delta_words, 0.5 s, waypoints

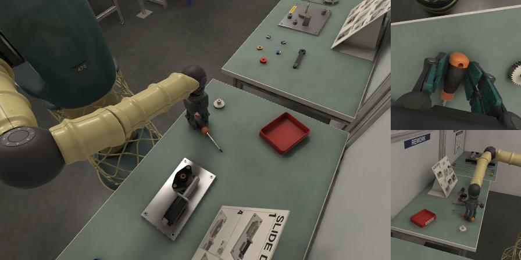R -44 722 541, 0 100 0, 85 0 53, 46. Camera 746, -6 83 56, 100 8 0

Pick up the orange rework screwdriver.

R down 8 cw 1
